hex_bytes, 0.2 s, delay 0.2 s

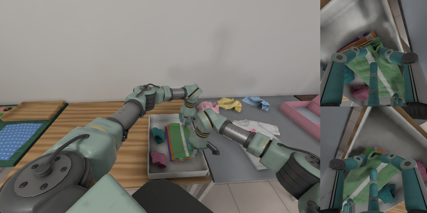R 173 580 337, -7 100 -1, -99 -7 -9, 31, tips 0 -23 147, 21 11 147, -20 11 146. L 158 581 538, -7 100 0, 99 7 9, 31, tips 0 23 147, 20 -12 147, -20 -12 147. Base. Head 37 39. Camera 1441, 0 63 77, 100 0 0

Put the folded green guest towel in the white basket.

7FB85375B816809802C958008008008008008008008008008077AC75C7D57F6814C9D800800800800800800800800800800800800800800
